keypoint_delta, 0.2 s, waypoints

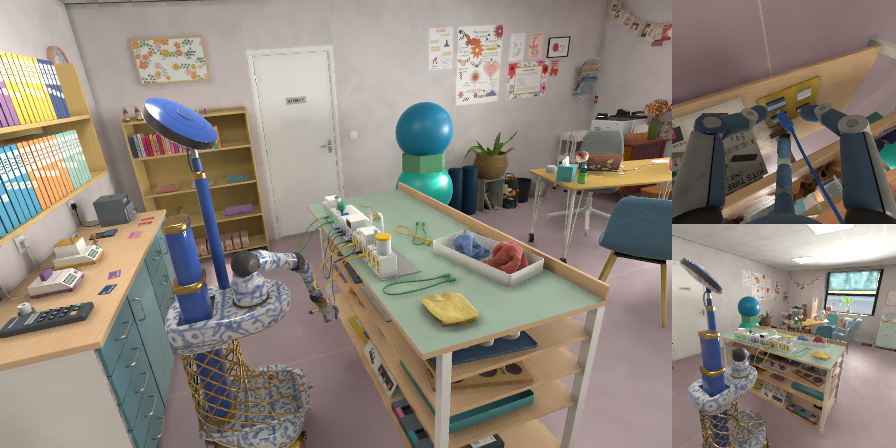R -138 1306 1850, 26 85 45, 29 -51 81, 44, tips 0 -30 146, 26 15 146, -26 15 146. Base. Camera 1660, -3 36 93, 100 8 0

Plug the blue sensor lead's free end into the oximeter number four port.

R501507502503497508500502498t500504500i496498500m504498500 B500500500
